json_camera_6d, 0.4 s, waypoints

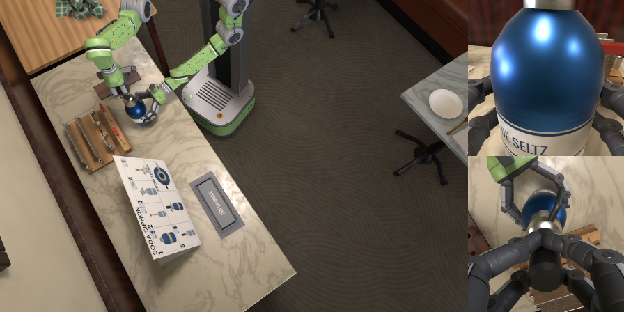R -451 -265 1268, -1 34 94, 22 92 -33, 0, tips 18 -10 146, 18 3 144, -18 10 146, -18 -7 146. L -444 -208 1446, -75 66 -5, -65 -72 25, 83, tips 18 50 147, 18 -49 147, -18 -50 147, -18 49 146. Base. Camera 2180, 0 -34 -94
{"right": {"position": [-0.451, -0.265, 1.268], "rotation": [0.975, -0.208, 0.082, 0.223, 0.916, -0.334], "gripper": 0.000, "thumb": [0.018, -0.010, 0.146], "index": [0.018, 0.003, 0.144], "middle": [-0.018, 0.010, 0.146], "ring": [-0.018, -0.007, 0.146]}, "left": {"position": [-0.444, -0.208, 1.446], "rotation": [-0.129, -0.217, -0.968, -0.652, -0.716, 0.248], "gripper": 0.083, "thumb": [0.018, 0.050, 0.147], "index": [0.018, -0.049, 0.147], "middle": [-0.018, -0.050, 0.147], "ring": [-0.018, 0.049, 0.146]}, "base": [0.000, 0.000, 0.000]}

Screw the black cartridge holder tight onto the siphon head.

{"right": {"position": [-0.451, -0.265, 1.268], "rotation": [0.983, -0.169, 0.064, 0.181, 0.924, -0.336], "gripper": 0.027, "thumb": [0.019, -0.020, 0.147], "index": [0.018, 0.023, 0.147], "middle": [-0.018, 0.020, 0.146], "ring": [-0.018, -0.023, 0.146]}, "left": {"position": [-0.443, -0.205, 1.447], "rotation": [-0.121, -0.218, -0.969, -0.682, -0.691, 0.240], "gripper": 0.089, "thumb": [0.018, 0.054, 0.147], "index": [0.018, -0.053, 0.147], "middle": [-0.018, -0.054, 0.147], "ring": [-0.018, 0.053, 0.147]}, "base": [0.000, 0.000, 0.000]}
